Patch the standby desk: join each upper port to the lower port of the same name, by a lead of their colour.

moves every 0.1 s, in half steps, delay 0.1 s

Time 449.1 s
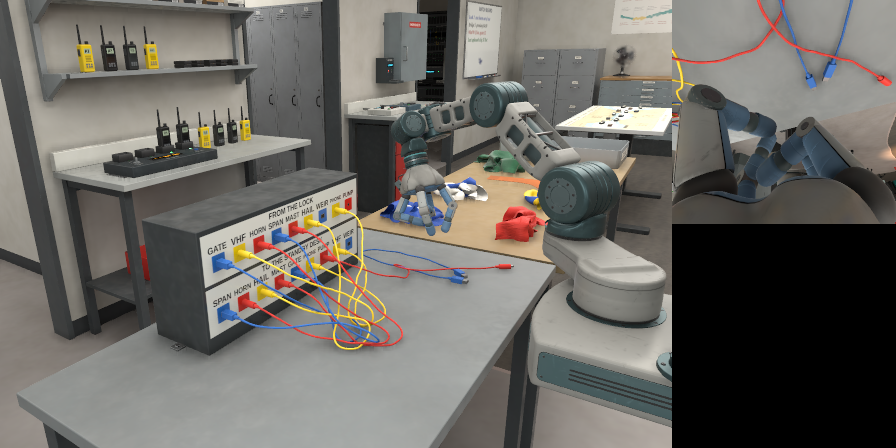C519 R559608556522590462593469481034t500475627i477500598m500529658r471500657e590531544

R535550511501450502500e523560500
R534554510501452502500e521566496
R527556507501458502500e519568493
R522556505503466501500e515568491
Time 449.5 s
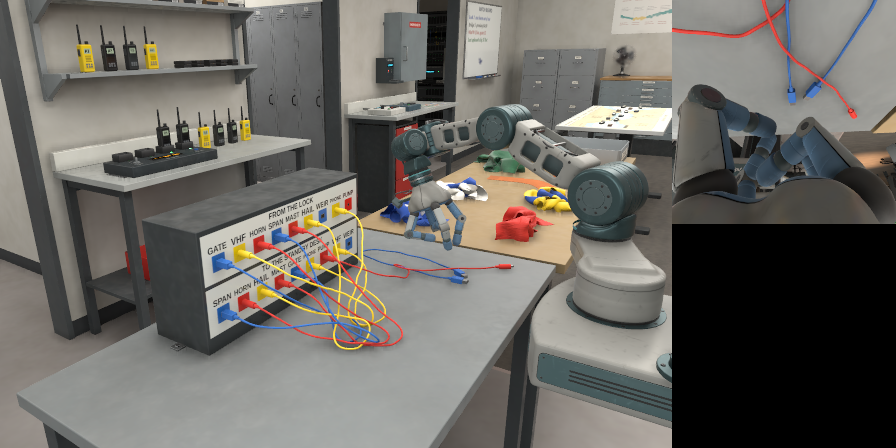C519 R567619559533591473594470516034t500475627i477500598m500529658r471500657e594544545

R514546503502478499500e509556492
R505532501500490500500e505536497
R502516499e507516496
Re505504497
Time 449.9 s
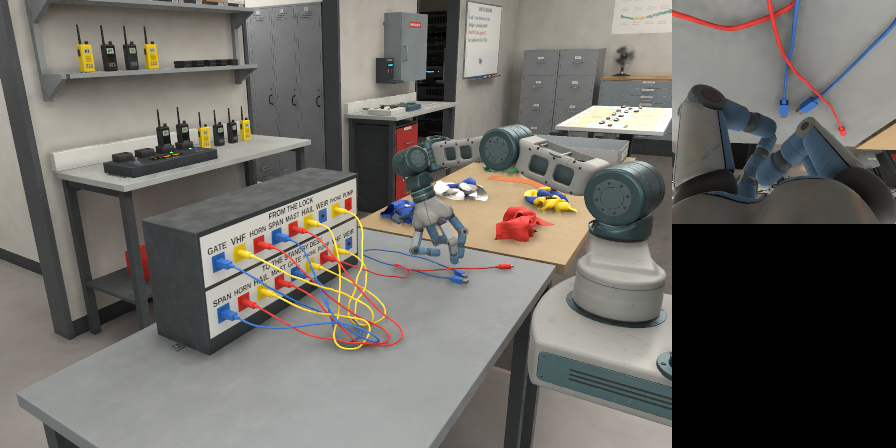C519 R570628560537591479591470529034t500475627i477500598m500529658r471500657e596555543

hold
hold
hold
hold
hold
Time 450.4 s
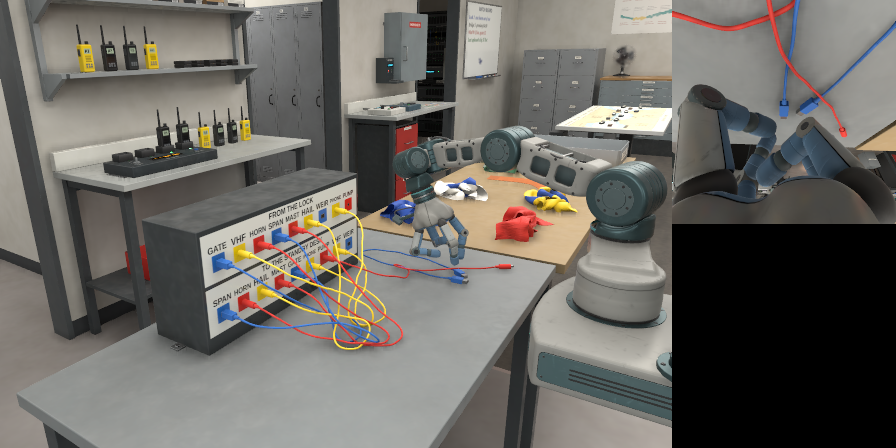C519 R570628559536591479591470529034t500475627i477500598m500529658r471500657e597556543

R500508500
R500518500500502500500
R501532497
R501540497500504500500
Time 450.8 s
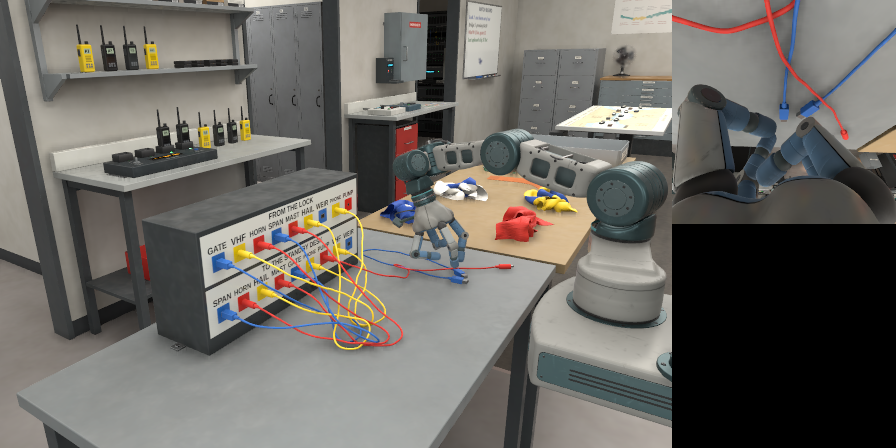C519 R570631559536591478591470528034t500475627i477500598m500529658r471500657e597558543

R501540497e509540495
R501534497
R502526499
R500520500
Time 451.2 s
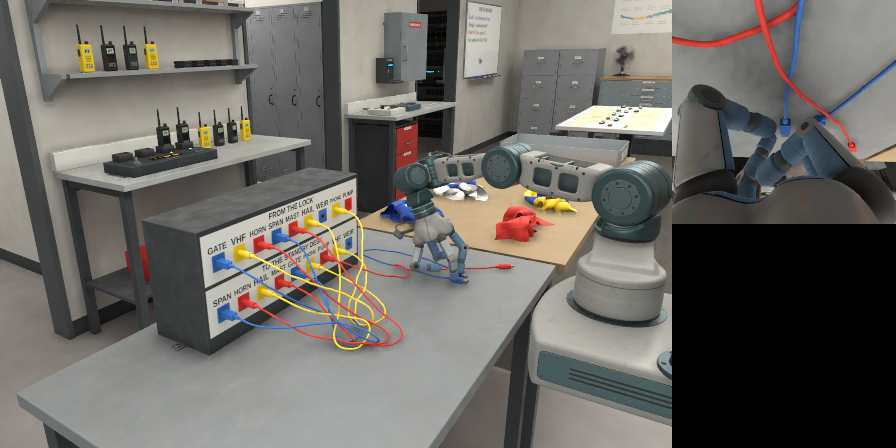C519 R570639559536590477592470527034t500475627i477500598m500529658r471500657e598565543

R500512500
R500504500
R500502500
hold
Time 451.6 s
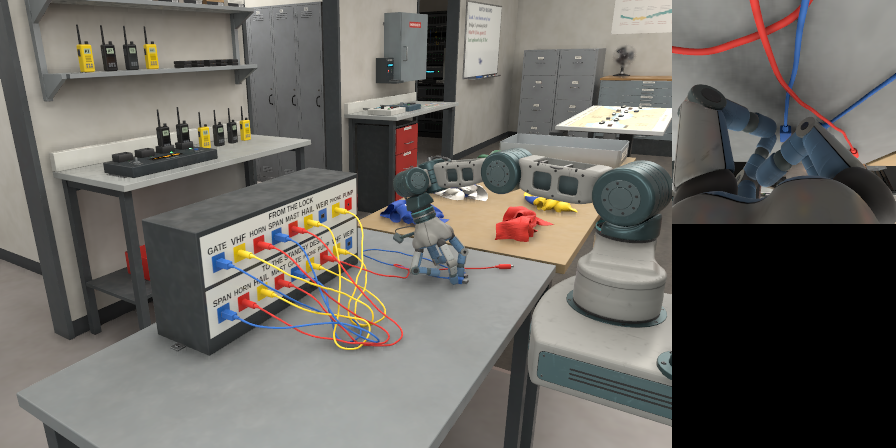C519 R570641559536591478592470527034t500475627i477500598m500529658r471500657e598568543

hold
hold
Rm500490501r510500501
Rm500483495r517500496
Rm500482494r518500495
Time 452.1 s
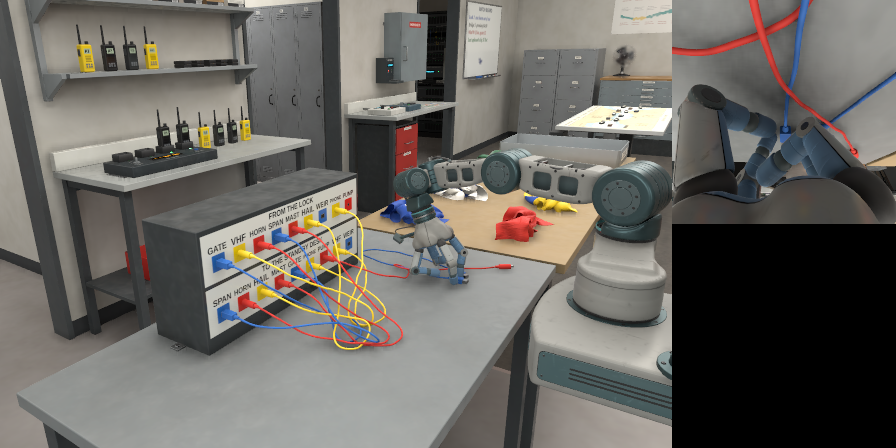C519 R570641559536591478592470527031t500475627i477500598m500525658r475500658e598568543

Rm500479490r521500490
Rm500478488r522500488
hold
Rr521500489
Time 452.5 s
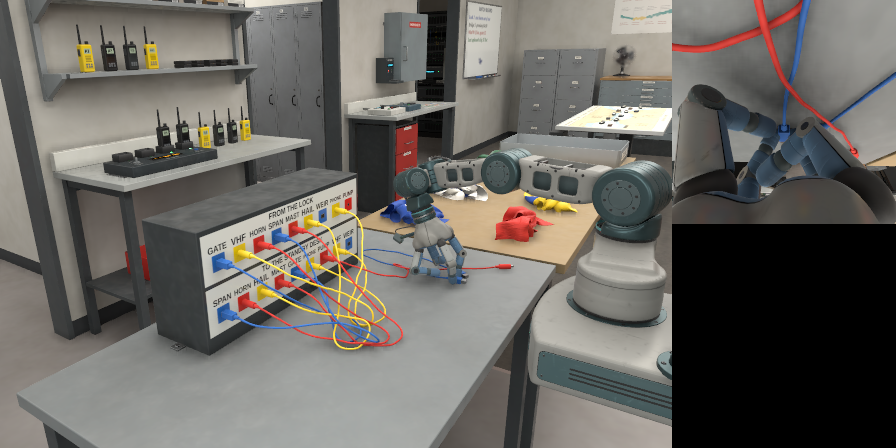C519 R570641559536591478592470527026t500475627i477500598m500521657r480500657e598568543

hold
hold
R500482500
R500458500
R500422500
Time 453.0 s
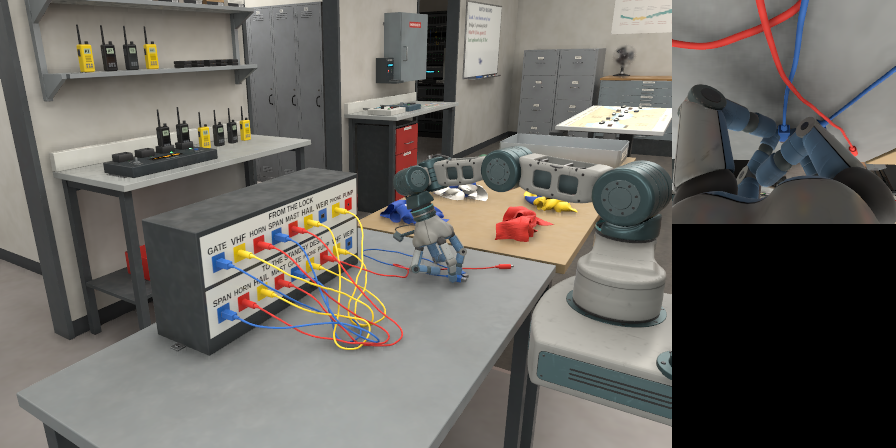C519 R570638559536591478592470527026t500475627i477500598m500520657r480500657e598567543

R498394501502504499500
R493400504502518499500
R485422507500534500500
R480450513497548499500
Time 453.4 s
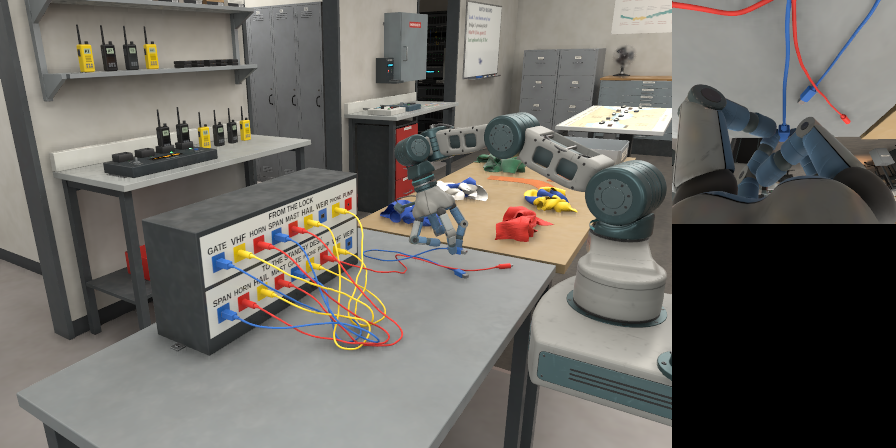C519 R569619559534591476594470518026t500475627i477500598m500520657r480500657e598548542

R476470515500558500500e488448519
R474482516500562500500e491466520
R475486513500564500500e496468512
R477486512500564500500
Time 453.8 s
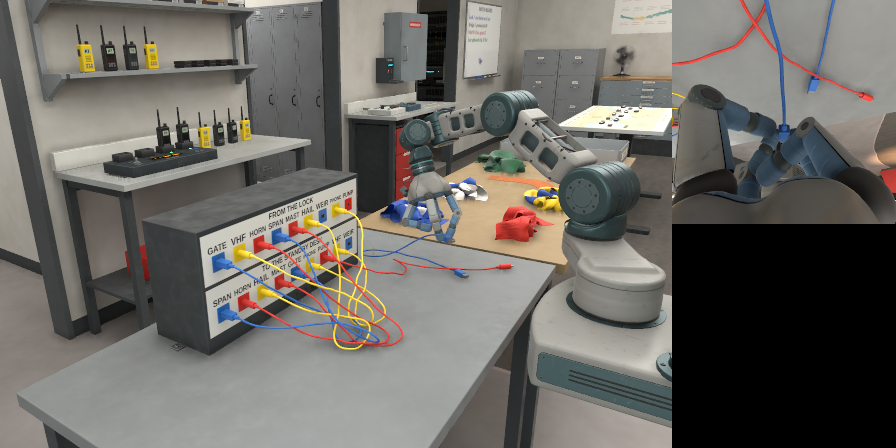C519 R564612562520591463593470477026t500475627i477500598m500520657r480500657e596536545

R480486513500562500500
R478488511501562502500
R479490508501562502500
R482488509500562500500
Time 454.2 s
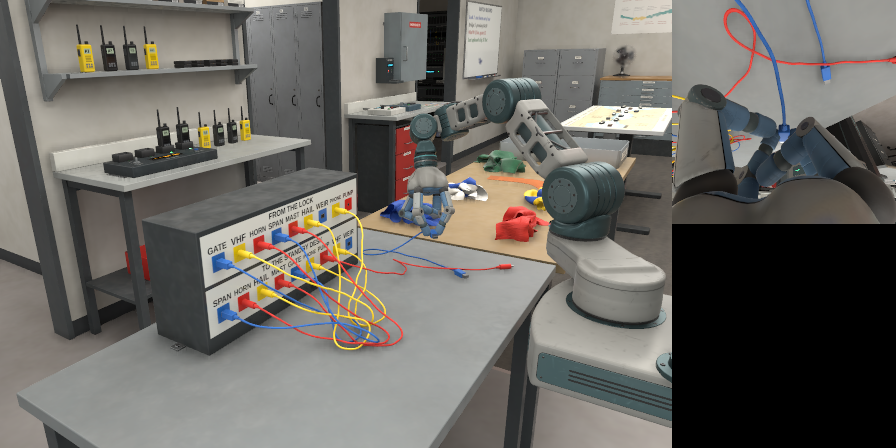C519 R558610564501591458572470437026t500475627i477500598m500520657r480500657e597529545

R479490508500564500500
R475490506501562502500
R479490504501562502500
R478490502500562500500
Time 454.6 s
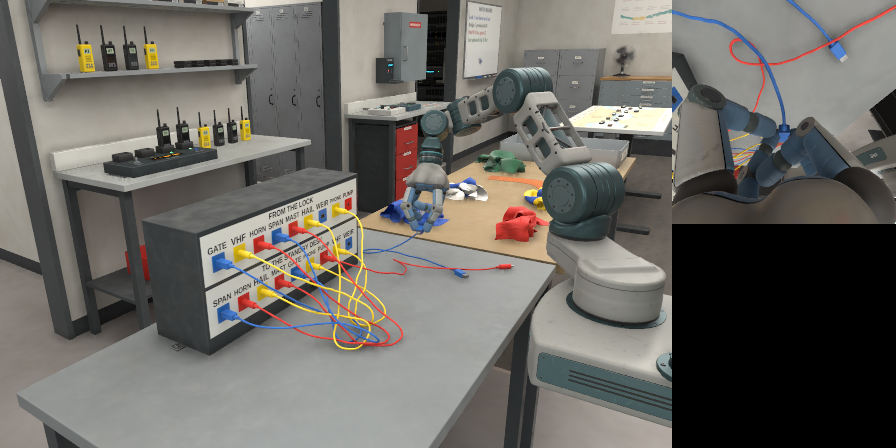C519 R553608566482591462536471411026t500475627i477500598m500520657r480500657e601524542

R475490501500564500500
R474490500501562502500
R474492500501562502500
R472492501500562500500
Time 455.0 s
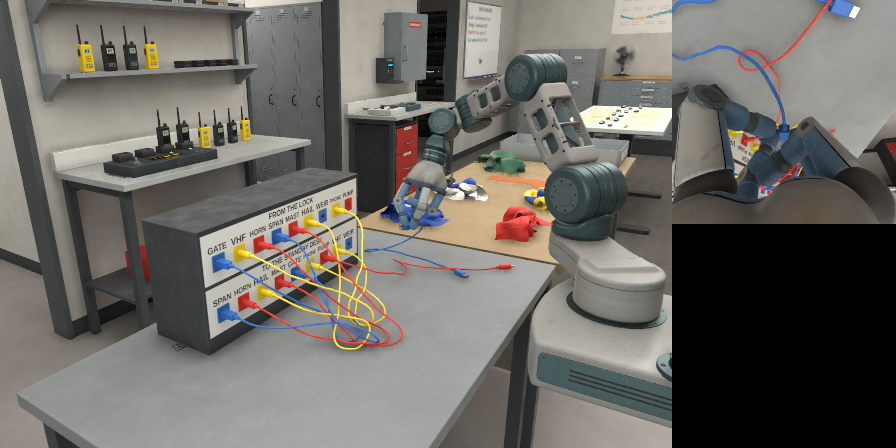C519 R547606566466591475492470405026t500475627i477500598m500520657r480500657e605517535

R469492500500562500500
R468492498502562499500
R468492498502562499500
R464492499501562502500
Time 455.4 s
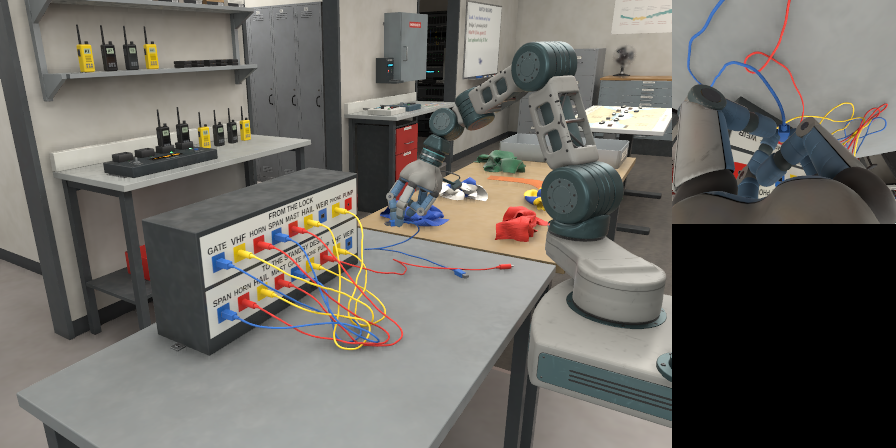C519 R540605567459591493449471419026t500475627i477500598m500520657r480500657e605511525

R462492500501562502500
R459492502500562500500
R457494503500560500500
R456496506502554499500
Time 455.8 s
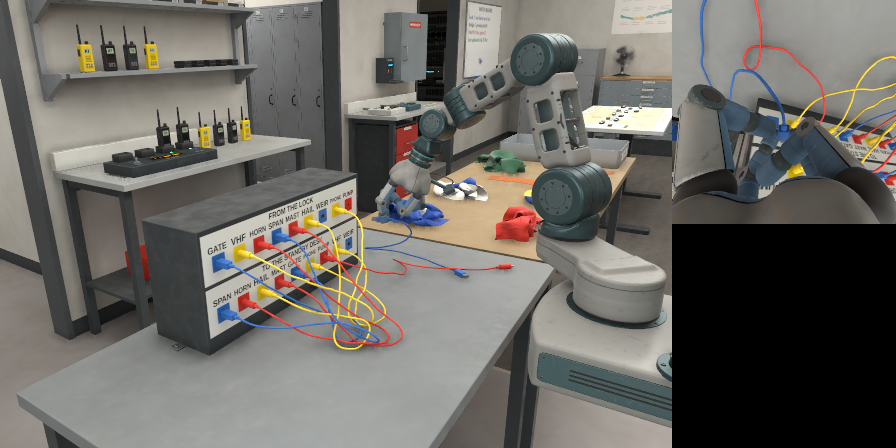C519 R532603567459591512418470450026t500475627i477500598m500520657r480500657e601507515

R460498508502546499500
R467500508500532500500
R477504509500518500500
R488502507
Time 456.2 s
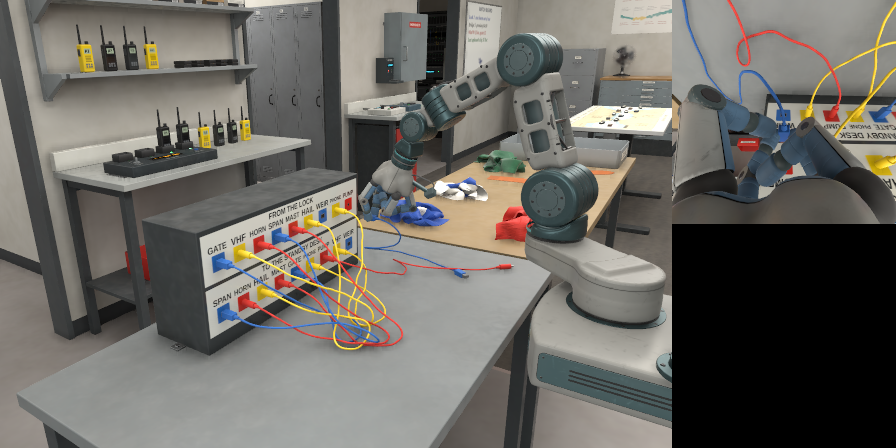C519 R524603569465591524407470476026t500475627i477500598m500520657r480500657e593507511

hold
hold
hold
hold
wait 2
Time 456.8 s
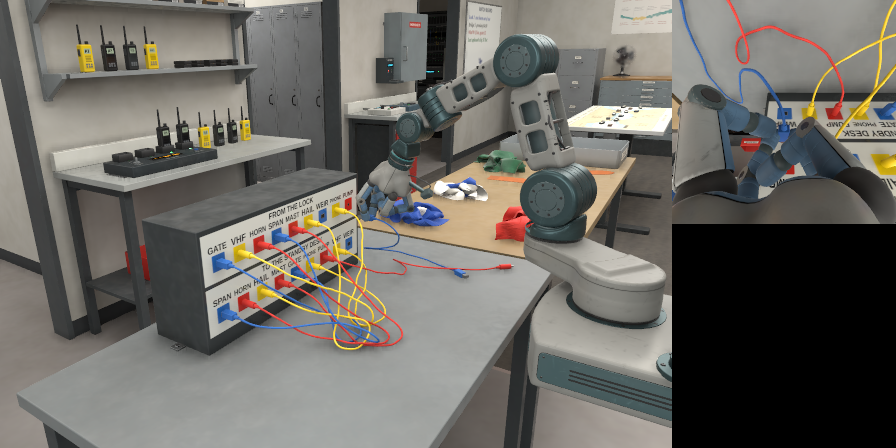C519 R523603570465591524407471478026t500475627i477500598m500520657r480500657e591508512

R500512500
R498528501
R495554503501500502500
R493572504
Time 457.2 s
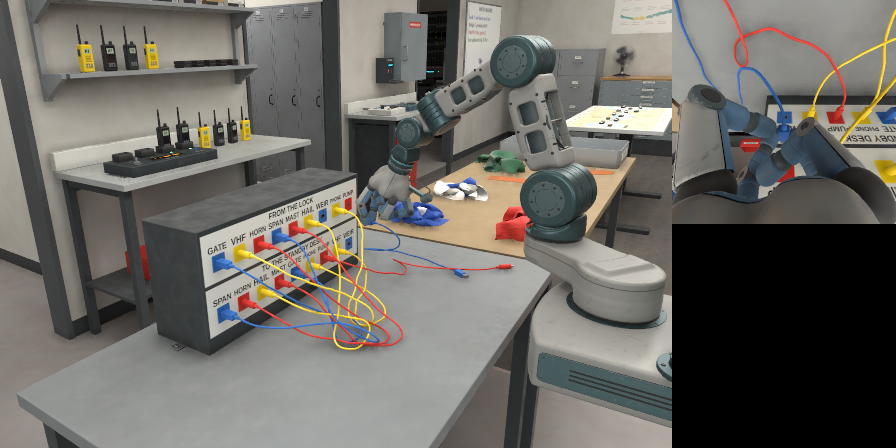C519 R523607570465591524407470478026t500475627i477500598m500520657r480500657e590508513

R491572505503500501500
R491562505
R486544508
R481526511
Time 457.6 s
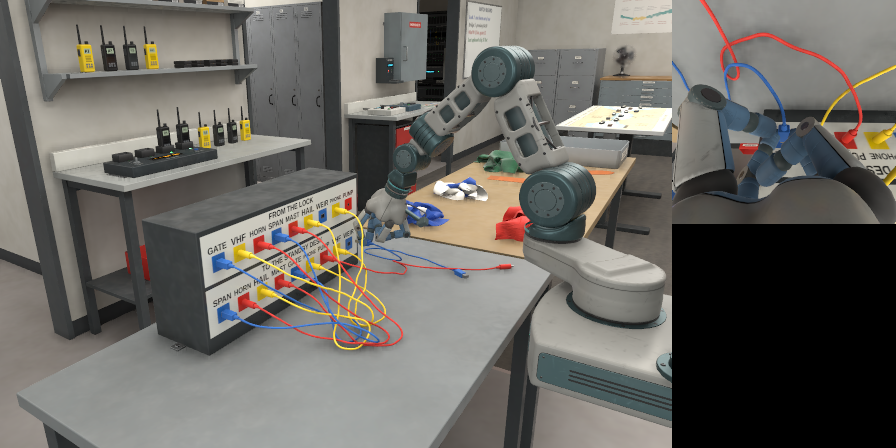C519 R521622571465590525407470477026t500475627i477500598m500520657r480500657e583513519

R480512513
R481502514
R484498512
R486498508
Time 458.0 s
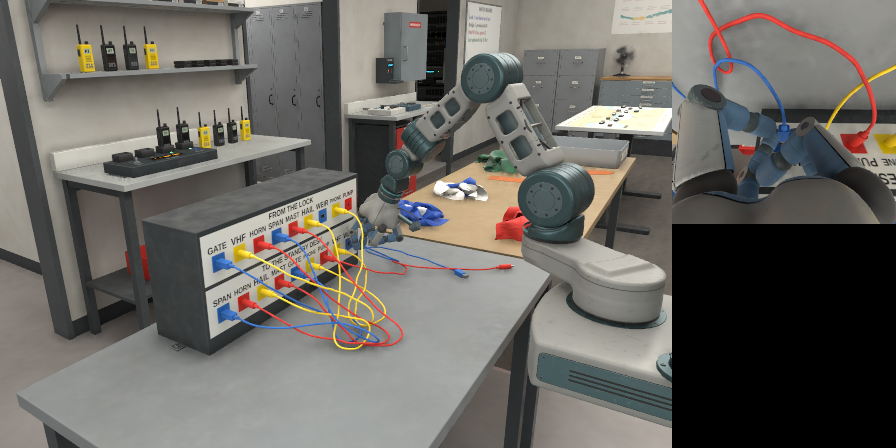C519 R517624574465590526407470477026t500475627i477500598m500520657r480500657e579516522

R493500504
hold
R497500502
hold
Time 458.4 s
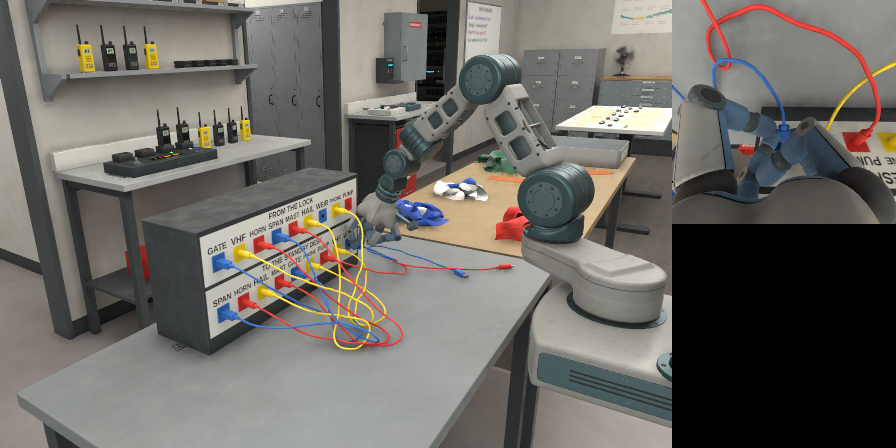C519 R516624575465590525407470477026t500475627i477500598m500520657r480500657e578516523

hold
R491500505
R487500506
R484498508
R482498509
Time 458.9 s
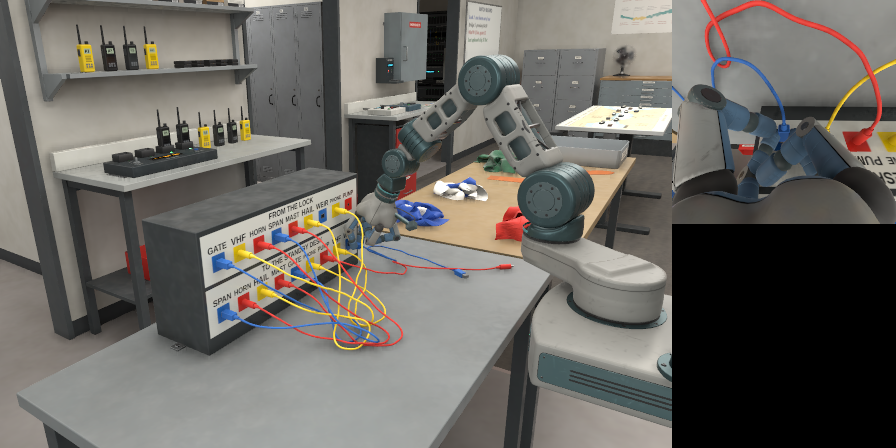C519 R515624575465590525407470477026t500475627i477500598m500520657r480500657e577517523

R482500509
R478500511
R477500512
R475498513
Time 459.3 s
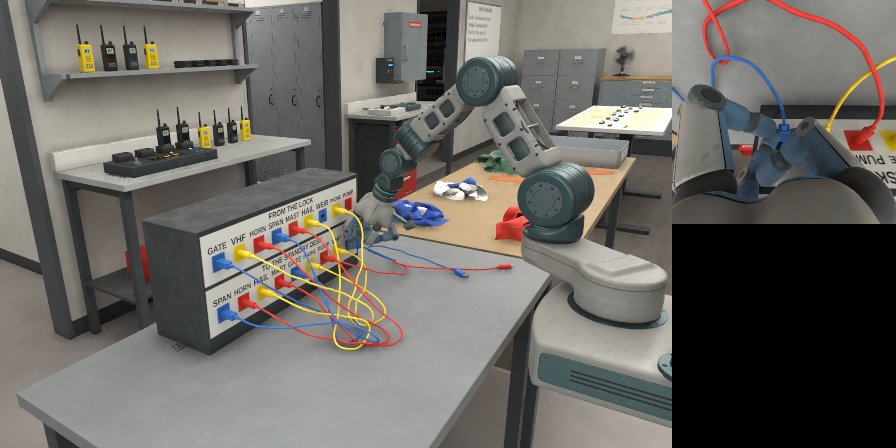C519 R514624576466591525407471478025t500475627i477500598m500520656r480500657e576518523

R478502511
hold
hold
R485500507
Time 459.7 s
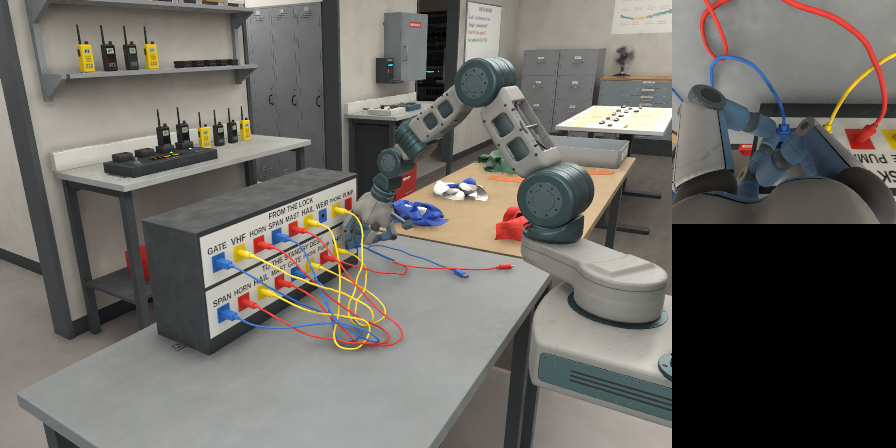C519 R514624577466591525407471478025t500475627i477500598m500520656r480500657e575518524

R489500505
R494500501
R497500499
R501500497
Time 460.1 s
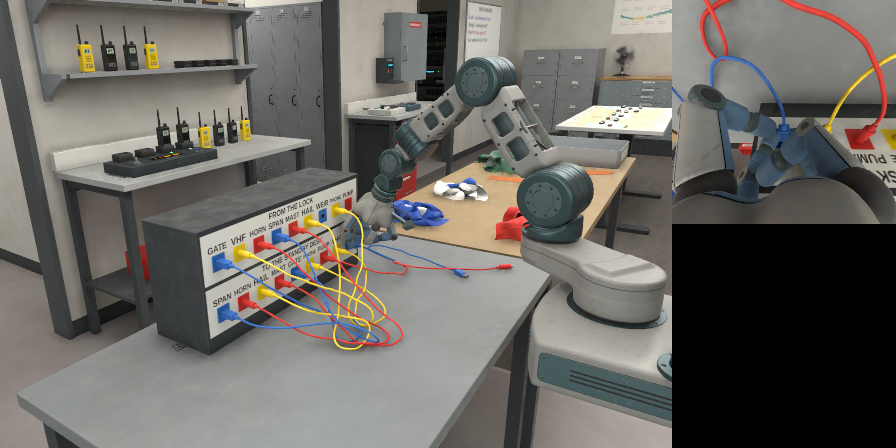C519 R514624576465590526407470478026t500475627i477500598m500520656r480500657e576518523

R504500495
hold
R502500496500500500500
hold
R503500498
Rm500501498r499500499
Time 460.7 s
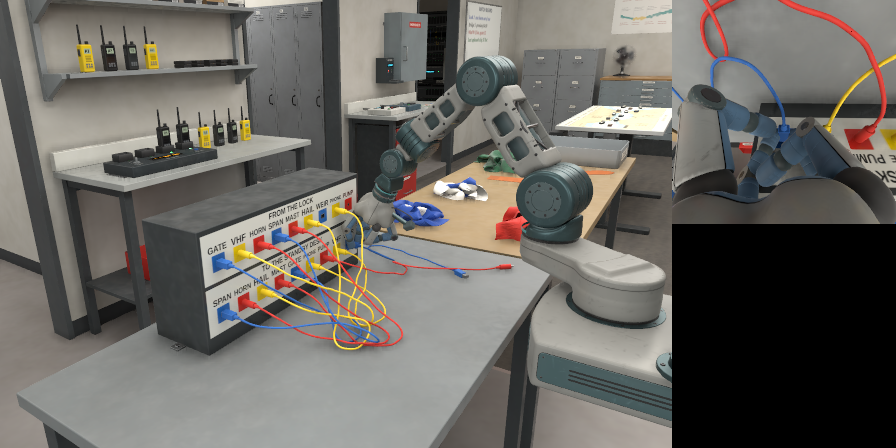C519 R514624576465590526407470477026t500475627i477500598m500520657r480500657e576517523

Rm500510498r489500500
Rr490500498
Rm500510498r490500498
Rm500506501r496500500
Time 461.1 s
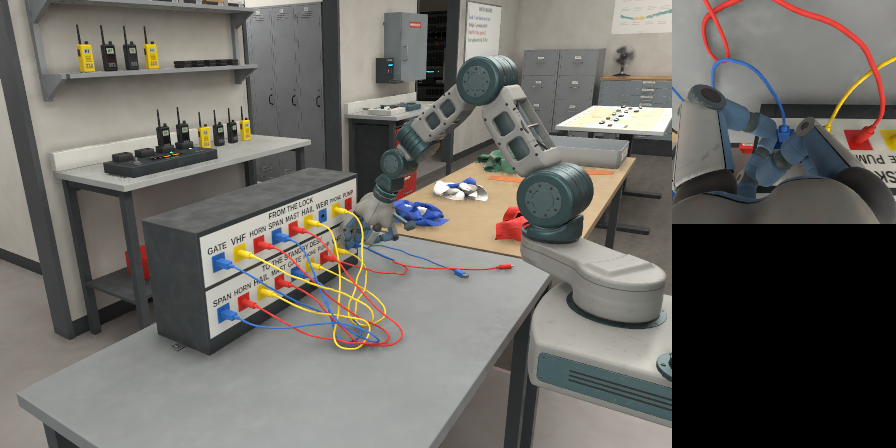C519 R514624576465590526407470477034t500475627i477500598m500528655r471500656e577517523

Rm500501502r501500501
Rm500497503r503500502
hold
hold
hold
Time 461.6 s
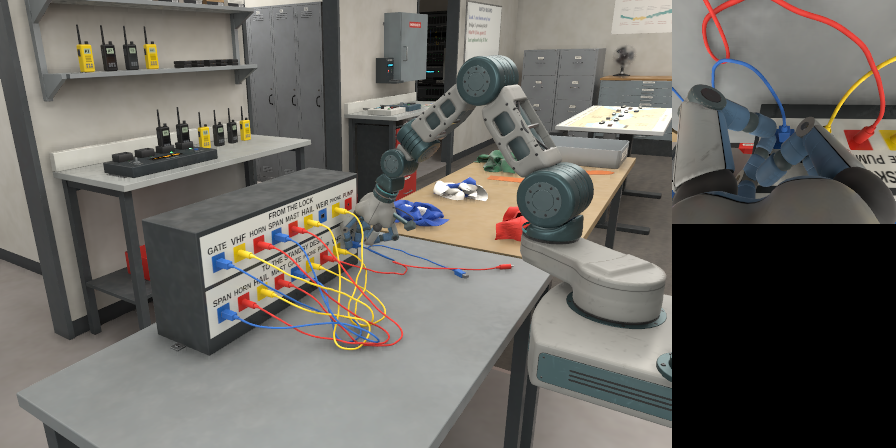C519 R515624576465590526407470477035t500475627i477500598m500530657r471500657e577517523

R510490494500504500500
R524482490500510500500
R544476487501526502500
R560480487501540502500
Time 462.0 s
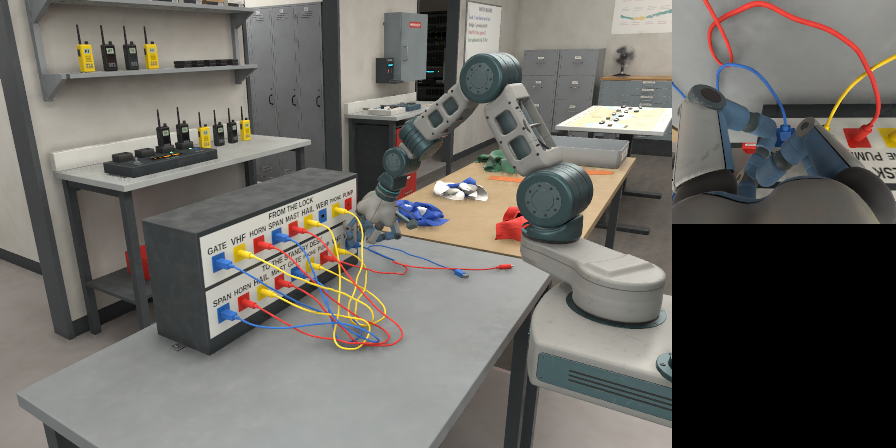C519 R517622575466590527407470481034t500475627i477500598m500529658r472500658e579515521

R564484486500546500500
R565490488500550500500
R563496492501552502500
R561498493503552501500
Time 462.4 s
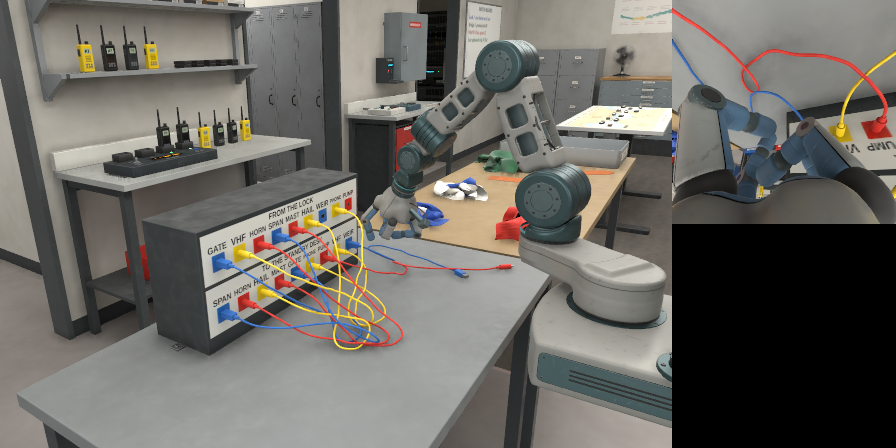C519 R531619573475589537406469512034t500475627i477500598m500529658r472500658e584510513

R561498496502552499500
R561500496500552500500e499496487
R560502498502552499500e498498492
R559502501502552499500e491500494
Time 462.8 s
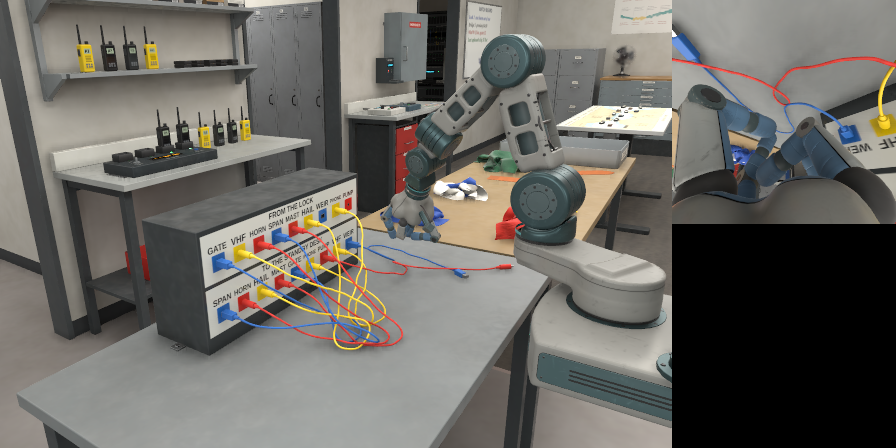C519 R544618571490589545417467546034t500475627i477500598m500529658r472500658e584508508

R556504499502552499500
R557504501502552499500
R559504501502552499500
R560504503502552499500
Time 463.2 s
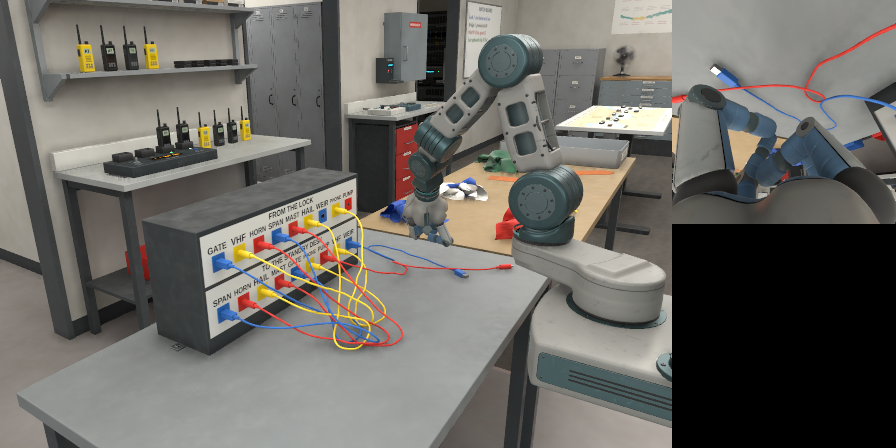C519 R557619572508588547441467574034t500475627i477500598m500529658r472500658e582508507

R559504504502552499500
R557506505502552499500
R558506507502552499500
R560506506501552497500
